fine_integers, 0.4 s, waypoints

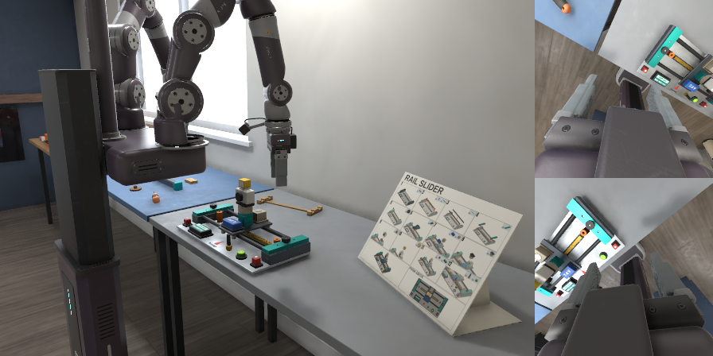R 288 -286 290, 1 0 -100, -51 -86 -1, 80. L 303 352 351, 0 0 -100, 34 -94 0, 80. Base. Camera -410 -1140 567, 59 77 -24, 79 -61 -1
28785,-28561,28997,-30215,8337,-199,8029,30305,35183,35118,30921,5461,-11,8030,0,0,0

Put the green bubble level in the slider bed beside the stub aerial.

30066,-34945,35857,-30873,5688,-102,8029,30299,35148,35119,30929,5461,-11,8030,-11,1,-1
